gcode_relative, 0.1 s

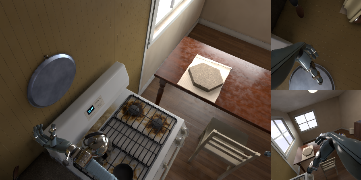R 483 -48 725, 32 77 -55, 92 -38 -1, 108, tips 16 23 126, 25 155 127, 7 155 127, -11 156 122, -28 156 103. L 140 823 447, 33 57 75, 34 -82 47, 82, tips 9 -24 127, 25 -123 127, 7 -123 128, -12 -124 122, -20 -66 84. Camera -59 264 1351, 56 28 -78, 53 -85 8

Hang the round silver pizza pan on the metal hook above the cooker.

T1 G91 G1 X0.0 Y0.2 Z0.0
T2 G91 G1 X0.0 Y-9.6 Z0.9 A0.0 B-0.2 C0.9 S85.7
T2 M100 (thumb) 0.7 -1.6 1.2
